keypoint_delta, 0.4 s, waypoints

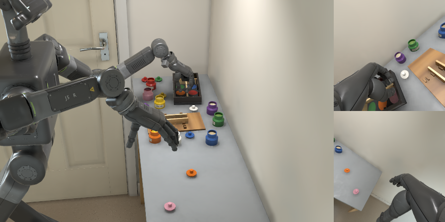R -47 691 939, 0 100 0, 100 0 7, 96, tips 15 -12 123, 21 106 124, 4 106 125, -13 107 122, -28 104 102. L 69 946 1686, 0 100 0, -100 0 -5, 13, tips 15 -33 125, 24 -61 125, 6 -61 125, -10 -40 66, -22 -39 60. Base. Camera 1030, 0 53 85, 100 1 0

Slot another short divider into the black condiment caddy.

R500500500 L492500451511501511498499486t500500500i500500500m500500500r500499499l500500500 B500500500
